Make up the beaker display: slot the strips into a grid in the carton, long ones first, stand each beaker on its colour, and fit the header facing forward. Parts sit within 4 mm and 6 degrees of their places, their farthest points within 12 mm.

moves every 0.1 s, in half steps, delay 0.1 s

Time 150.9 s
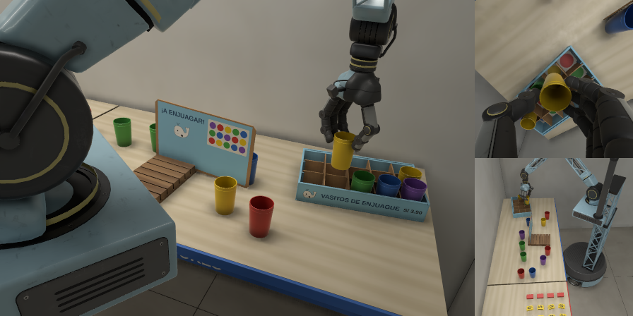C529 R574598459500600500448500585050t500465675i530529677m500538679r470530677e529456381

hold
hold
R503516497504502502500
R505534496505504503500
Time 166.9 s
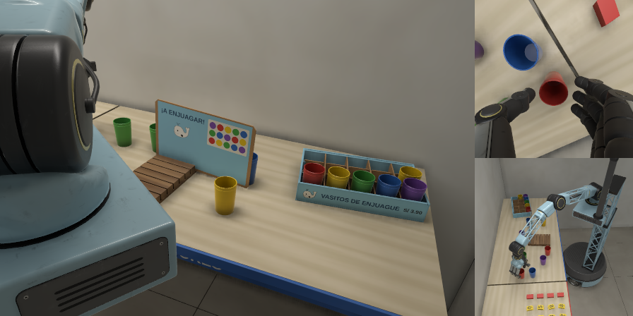C529 R367622547500600500447500585069t500454676i530546678m500546678r470546678e414512449

R500520500t500507500i500492500m500492500r500492500
R500512500t500510500i500490500m500490500r500490500
Rt500501500i500499500m500499500r500500501
Rt500504499i500498500m500498499r500498500
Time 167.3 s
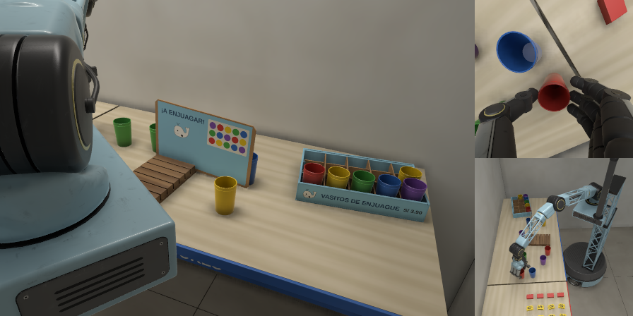C529 R367625547500600500447500585055t500460676i530537678m500538678r470538678e414514450

Rt500507498i500497499m500496499r500497499
Rt500509498i500495499m500495499r500495499
Rt500507499m500495500
Ri500497500m500493499r500497500
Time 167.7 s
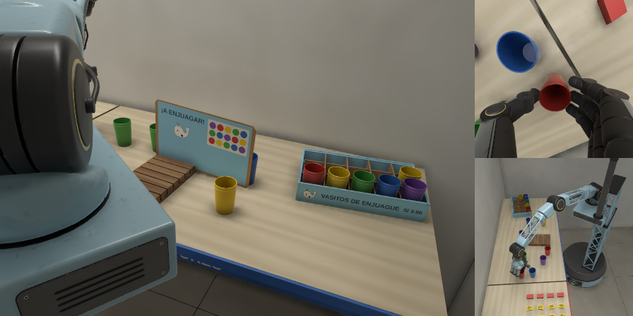C529 R367625547500600500447500585052t500463675i530535677m500538678r470535677e414514450

Rm500492499
Rt500505499i500498500m500491499r500498500
Rt500506499
Rr500499500
Ri500499500r500499500
R499496498
R500484497
R502464499
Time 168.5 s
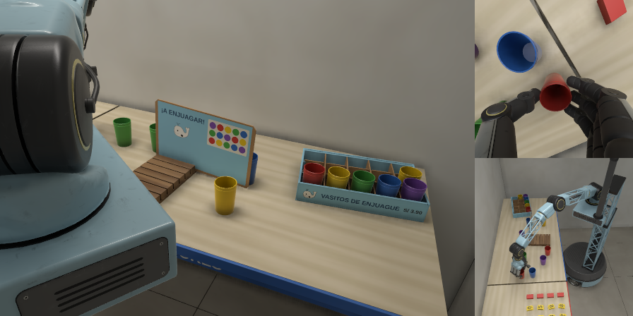C529 R367624547500600500447500585051t500464675i530531677m500539678r470532677e414513449

R513436497m500490498r500499500
R528416493
R551410487e547412488
R574418480e562410488
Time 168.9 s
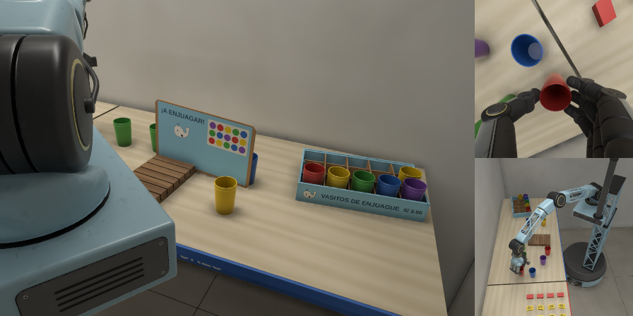C529 R370612546500600500447499585051t500464675i530531677m500539678r470531677e419500448

R592436477
R602448476
R607462472
R609470473
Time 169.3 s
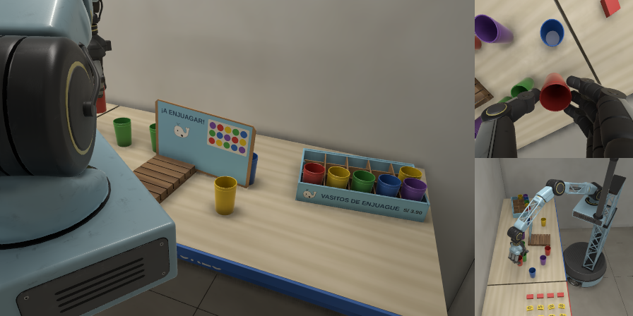C529 R386600542500600501447499585051t500464675i530531677m500539678r470531677e430486445

R611478471
R612480473
R612484470
R614486469
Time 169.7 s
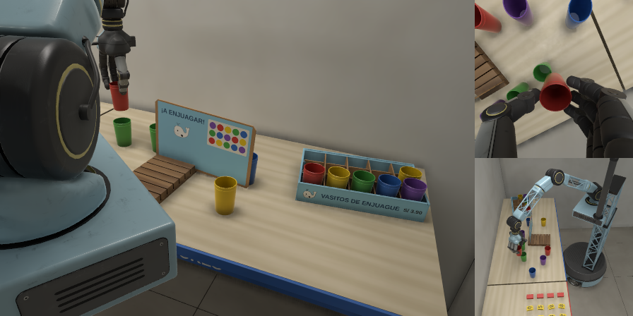C529 R408595537499600501447499585051t500464675i530531677m500539678r470531677e444474440

R613488467
R611488469
R610490467
R611490466
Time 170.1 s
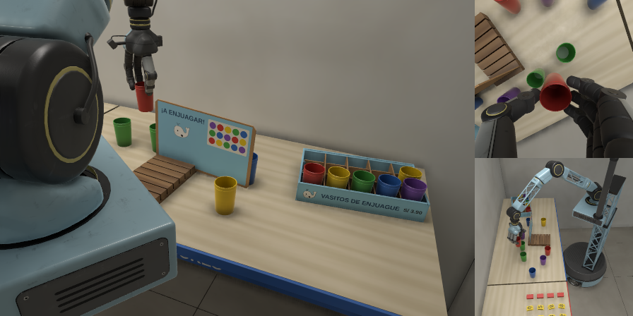C529 R430593531500600500447499585051t500464675i530531677m500539678r470531677e457465434

R612492463
R612490463
R609494463
R608494461
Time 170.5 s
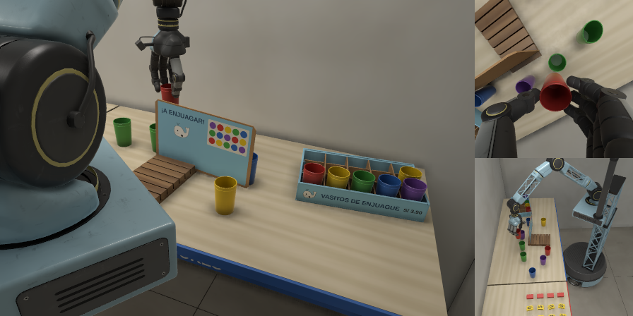C529 R455591523500600501447499585051t500464675i530531677m500539678r470531677e472458426

R609496460
R609496460
R610498457
R608498458
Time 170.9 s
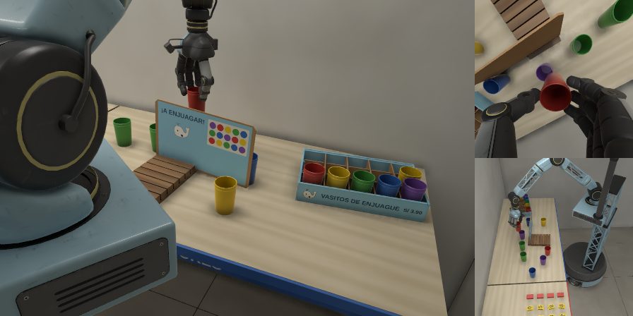C529 R474591516500600500447499585051t500464675i530531677m500539678r470531677e480455421

R608500458499500498500
R608498458
R608500458
R610500457
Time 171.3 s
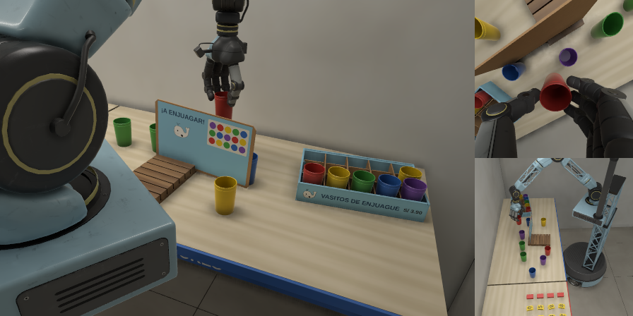C529 R496591508500600500447500585051t500464675i530531677m500539678r470531677e491453414

R610500457
R608500458
R608500458
R609500460
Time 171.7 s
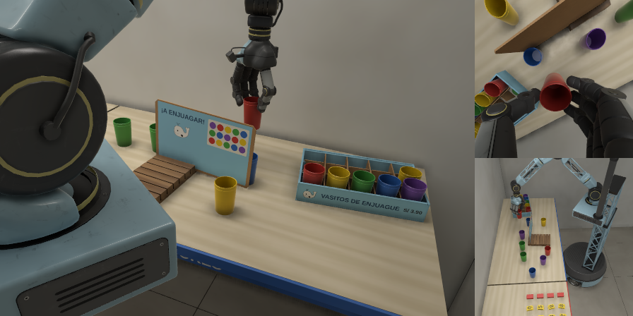C529 R521591498500600500447500585051t500464675i530531677m500539678r470531677e503453406

R609500460
R608500461
R608502461
R609502460e554520469
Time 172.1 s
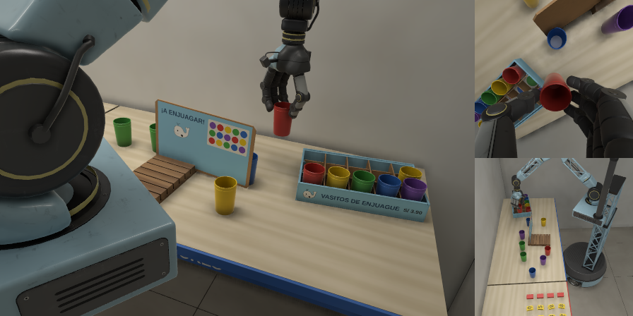C529 R540591491500600500447500585051t500464675i530531677m500539678r470531677e511455402

R609504460
R610502461
R609502463
R609502463
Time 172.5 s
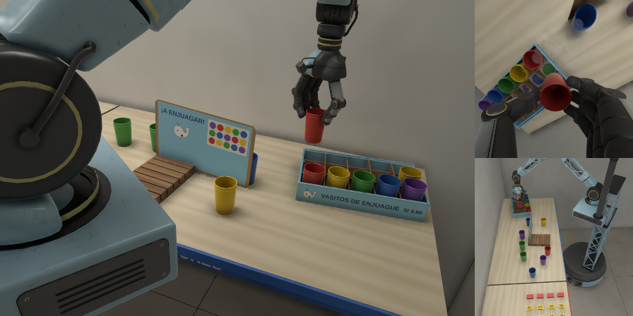C529 R565591483500600500447500585051t500464675i530531677m500539678r470531677e523460394

R610502461
R609504463
R607506464
R607510464
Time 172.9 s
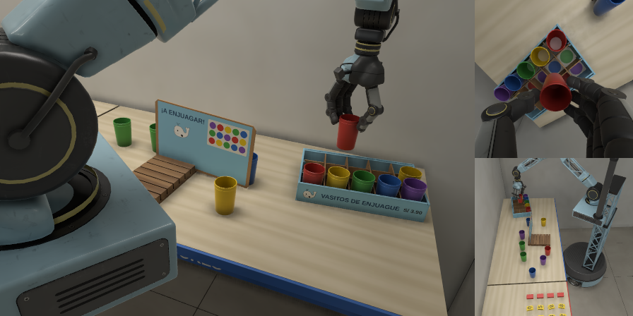C529 R584592476500600500447500585051t500464675i530531677m500539678r470531677e531465391

R606512465
R594516467
R569522477
R538524487
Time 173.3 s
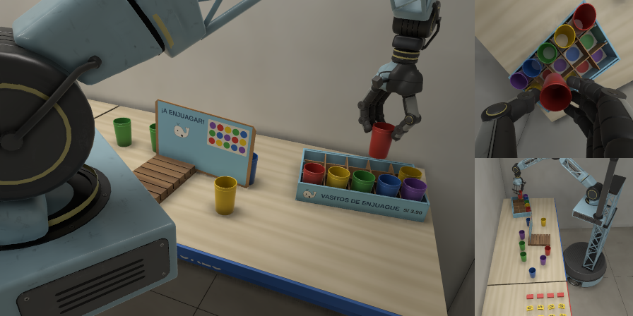C529 R605594469500600500447500585051t500464675i530531677m500539678r470531677e539475388

R515516496
hold
hold
R499500498
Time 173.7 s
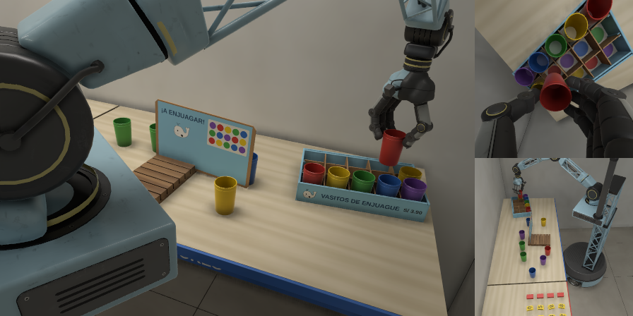C529 R610597468500600500447500585051t500464675i530531677m500539678r470531677e542479388

hold
R502508499501500502500
R504524499504500505500
R507546499505500506500
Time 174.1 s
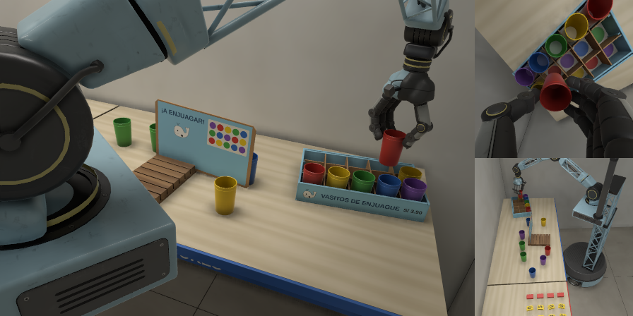C529 R610598467500600500447500585051t500464675i530531677m500539678r470531677e542479388

R504562499
R500572500
R498576501
R500572500
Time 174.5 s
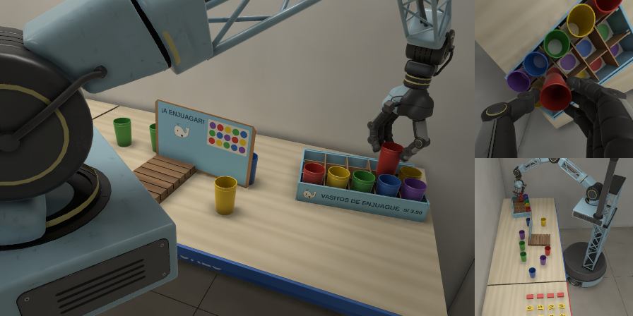C529 R611609467497600502447497585051t500464675i530531677m500539678r470531677e546486388

R500560500
R500544500
R500530500
R500520500
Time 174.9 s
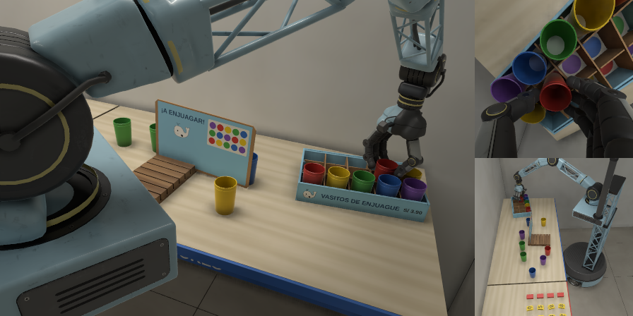C529 R611622468497600502447497585051t500464675i530531677m500539678r470531677e548494390

hold
hold
R499502498t500504500m500492499
Rt500501500m500497500
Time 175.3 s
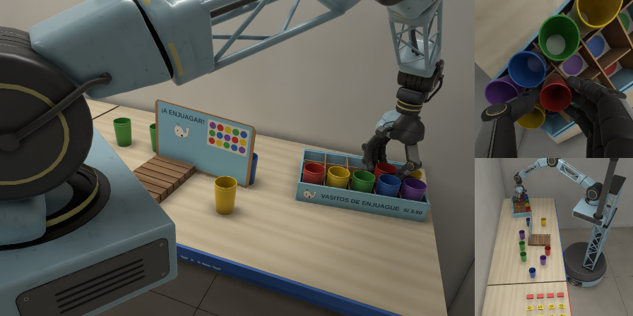C529 R611624467498600503447497585051t500464675i530531677m500538678r470531677e548495391

Rt500499500m500501500
R500502500i500501500r500501500
Rt500499500i500502500m500501500r500502500
Rt500499500m500501500
Rt500497500i500504500m500503500r500504500
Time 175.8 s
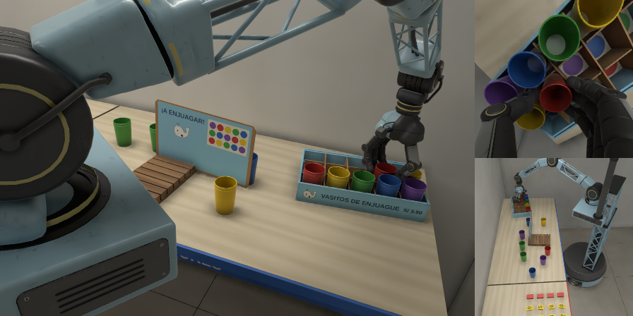C529 R611624467498600502447497585054t500462675i530532677m500540678r470532677e548495391

Rt500495500i500507500m500504500r500507500
Ri500507501m500503500r500507501
Rm500501500
Rm500499500
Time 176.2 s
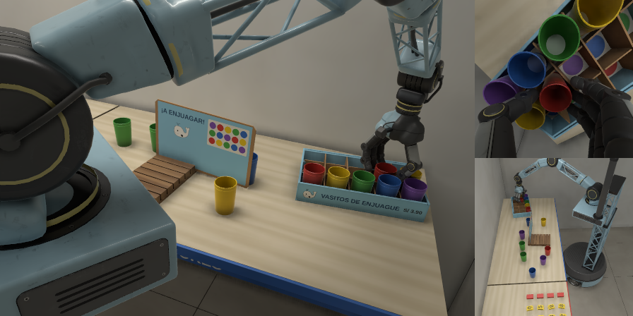C529 R611624468498600502447497585062t500458675i530540678m500543678r470540678e548495391

R500496500m500498500
R498482501i500501500r500501500
R497464503
R490444503
R475432505t500498501i500501500r500501500
